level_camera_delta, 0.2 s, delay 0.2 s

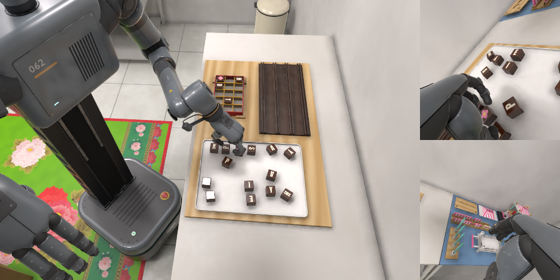R -239 434 130, 0 100 -1, 82 -1 -57, 96, tips 17 -13 122, 29 106 123, 6 107 125, -18 107 121. L 35 829 524, 0 100 2, -91 0 42, 21, tips 17 -20 108, 26 -73 109, 6 -43 74, -13 -40 67. Camera 890, -3 83 56, 100 3 0

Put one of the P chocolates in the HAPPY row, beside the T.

R500500499500500500500 L495509468499489500501t500500500i500500500m500500500r500500499
